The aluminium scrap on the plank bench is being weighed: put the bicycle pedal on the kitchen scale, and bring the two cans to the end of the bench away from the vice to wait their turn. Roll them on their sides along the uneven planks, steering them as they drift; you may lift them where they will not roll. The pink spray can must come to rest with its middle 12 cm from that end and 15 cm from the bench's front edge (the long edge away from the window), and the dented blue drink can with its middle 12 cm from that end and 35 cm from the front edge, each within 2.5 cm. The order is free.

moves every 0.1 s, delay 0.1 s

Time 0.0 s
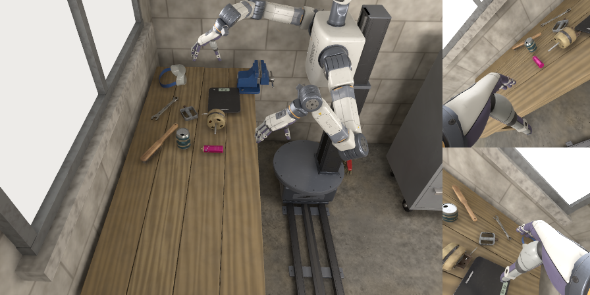C545 R482696590500600500400500503096t515488623i521606624m504606625r487607622l472604602e540668664 L550718482500600500600500497096t515512623i521394624m504394625r487393622l472396602e628729479

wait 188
B500505500
B500518500
B500533500
B500539500
B500534500
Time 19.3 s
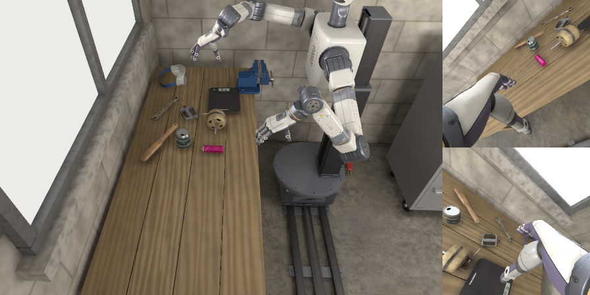C545 R482696584500600499400500504096t515488623i521606624m504606625r487607622l472604602e540668656 L549717476500600499600500497096t515512623i521394624m504394625r487393622l472396602e628729472

B500519500
hold
hold
hold
hold
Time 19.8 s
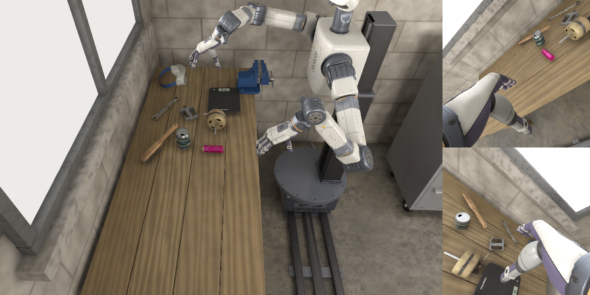C545 R482696574500600500400500504096t515488623i521606624m504606625r487607622l472604602e540668647 L549718466500600500600500496096t515512623i521394624m504394625r487393622l472396602e628729462

hold
hold
hold
hold
hold
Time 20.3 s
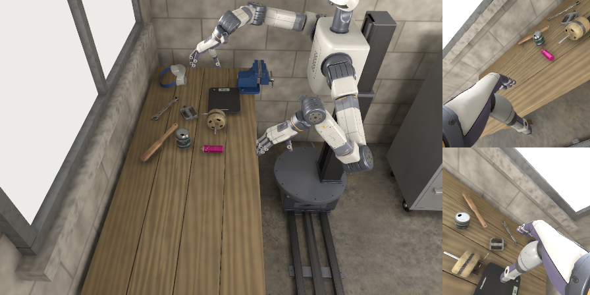C545 R482696574500600500400500503096t515488623i521606624m504606625r487607622l472604602e540668647 L549718466500600500600500497096t515512623i521394624m504394625r487393622l472396602e628729463

hold
hold
hold
hold
hold
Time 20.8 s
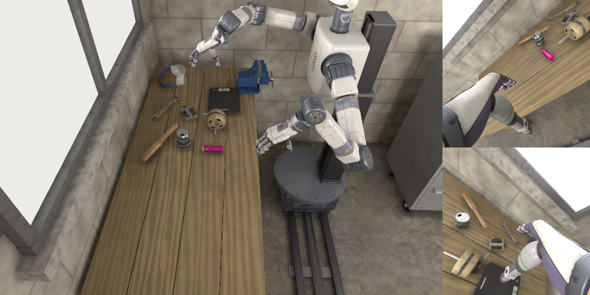C545 R482696574500600500400500503096t515488623i521606624m504606625r487607622l472604602e540668647 L549718465500600500600500497096t515512623i521394624m504394625r487393622l472396602e628729463

hold
hold
hold
hold
hold
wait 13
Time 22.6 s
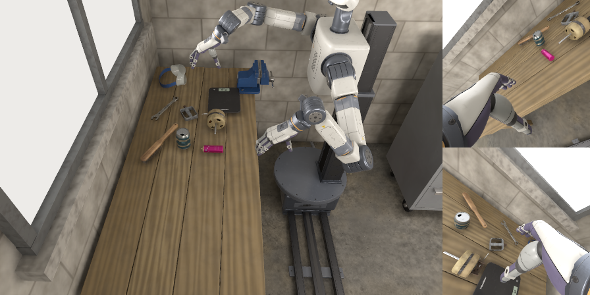C545 R482696574500600500400500503096t515488623i521606624m504606625r487607622l472604602e540668647 L549718465500600500600500497096t515512623i521394624m504394625r487393622l472396602e628729463

hold
hold
hold
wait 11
R495511501500496500500t500505501i500495501m500495500r500495500l500497502
R490522502500492500500
